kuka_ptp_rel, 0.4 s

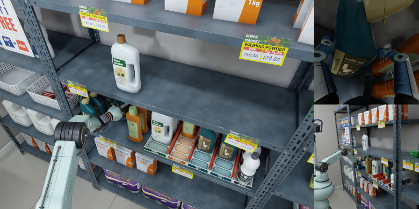R joints -23 61 73 51 -45 55, 794 200 109, 95 -18 -25, -18 -98 1, 92, tips 0 -88 142, 29 23 148, -28 24 148. Torso joints 313. Base. Camera -39 -377 1071, 66 30 -69, 41 -91 0

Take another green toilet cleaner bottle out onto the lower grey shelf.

PTP_REL {A1 0.07, A2 0.12, A3 -0.10, A4 -0.11, A5 0.01, A6 0.08}
GRIP(107.0)
SET_thumb({thumb_x 0.0, thumb_y -6.7, thumb_z -1.9})
SET_index({index_x 5.5, index_y -1.8, index_z -0.4})
SET_middle({middle_x -5.5, middle_y -2.7, middle_z 0.3})
